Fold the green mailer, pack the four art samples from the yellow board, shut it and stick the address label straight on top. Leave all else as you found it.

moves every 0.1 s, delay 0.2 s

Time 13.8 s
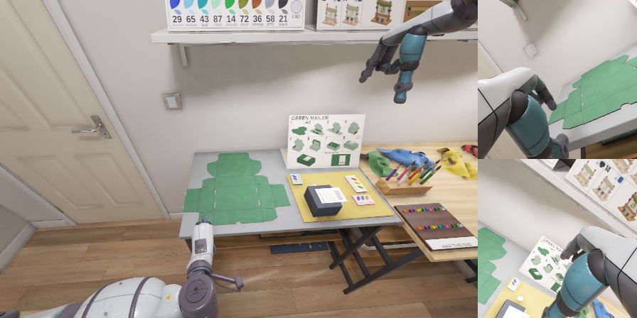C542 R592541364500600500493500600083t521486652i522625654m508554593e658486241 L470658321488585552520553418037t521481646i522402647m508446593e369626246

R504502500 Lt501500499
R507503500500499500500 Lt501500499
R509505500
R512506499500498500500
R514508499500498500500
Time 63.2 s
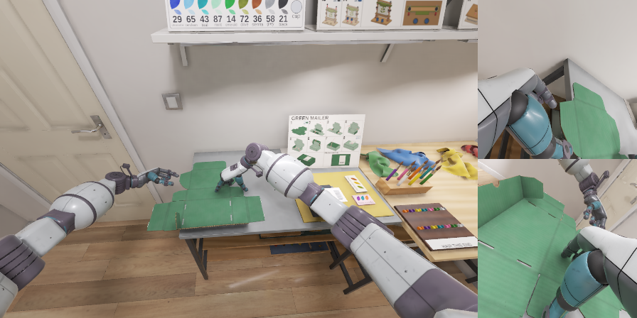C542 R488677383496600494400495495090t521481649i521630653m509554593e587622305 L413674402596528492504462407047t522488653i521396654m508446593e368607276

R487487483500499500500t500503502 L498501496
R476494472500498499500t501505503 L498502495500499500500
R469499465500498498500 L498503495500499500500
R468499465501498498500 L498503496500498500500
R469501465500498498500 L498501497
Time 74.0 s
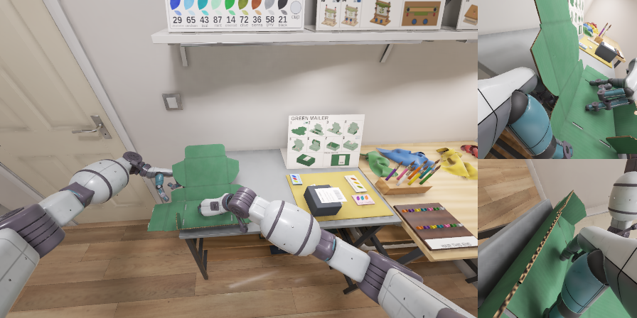C542 R469676360491580560401497488082t521486652i522622655m509554593e599638280 L424670376547559434425486435049t522489653i522395654m509445593e375599292

Rt511505501i504492502
hold
Rt511504501
Rt510504501i504492502
hold
Rt510504501
Rt509504501
hold
Rt508503500i504491502
hold
Rt508503500
Rt506504501i504490502
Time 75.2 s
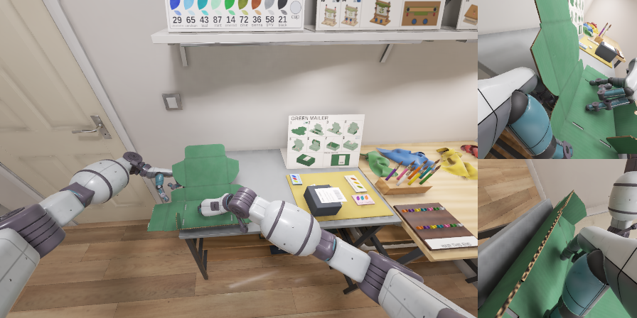C542 R470676360491580560401497489081t520488651i522623654m509554593e599638279 L424670376547559434425486435049t522489653i522395654m509445593e375599292

Rt505503501i504489503
Rt508503501
Rt507503501i505489503
hold
Rt506503501
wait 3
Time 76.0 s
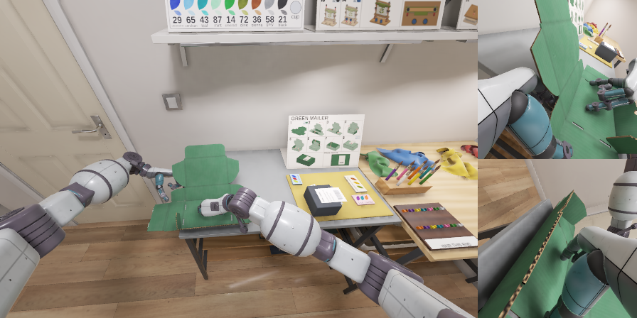C542 R470677360491580560401497489080t519488651i521623655m509554593e599638279 L424670376547559434425486435049t522489653i522395654m509445593e375599292

hold
Ri506489503
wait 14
Ri506489503
hold
hold
hold
Ri506490502
hold
hold
Ri506490503
Ri506489503
hold
hold
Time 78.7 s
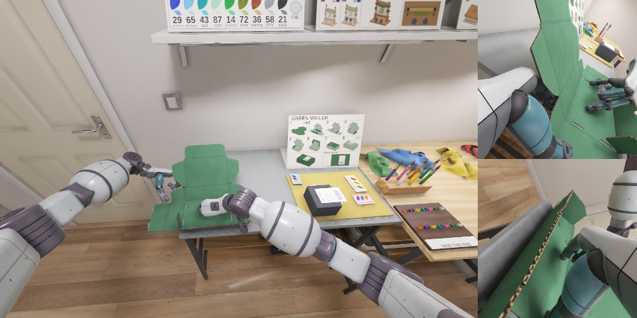C542 R470677360491580560401497489080t519488651i522623654m509554593e599638279 L424670376547559434425486435049t522489653i522395654m509445593e375599292

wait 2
L489504497498493503500
L480506492496486506500
L475506488494482507500m500501500
L481502488494482505500
L489497488492482504500e467488467
L497492487490483502500
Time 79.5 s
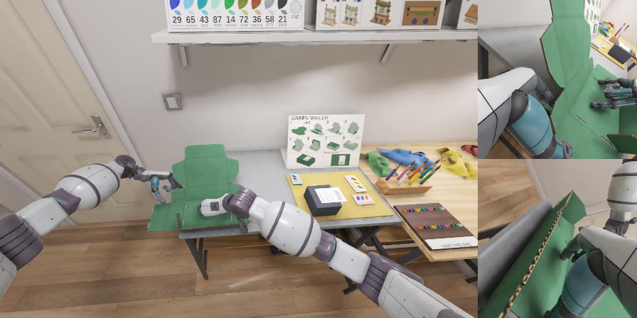C542 R470676360491580560401497490080t519488651i522623654m509554593e599638279 L418671372554558439440477424049t522489653i522395654m509445593e363597280

L502490485489483501500
L503491484489483501500
L503489485489483501500
L505489487489484501500
L509492489489484500500
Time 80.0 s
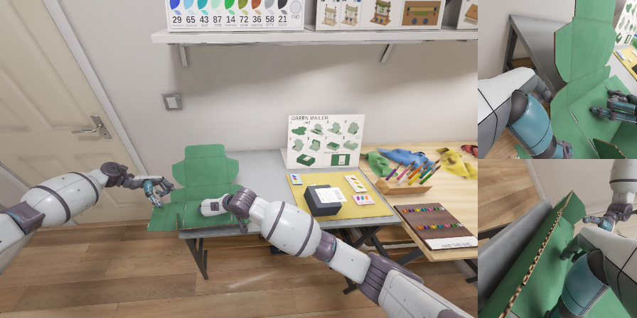C542 R470676359491580560401496490080t519489651i522623654m509554593e599638279 L418666365568551448466460415049t522489653i521394654m509446593e350590265

L513494492489484500500
L516495493489483500500
L516494494489484500500i500502500e489484490
L517495493488484500500i500502501
L517495495489484500500
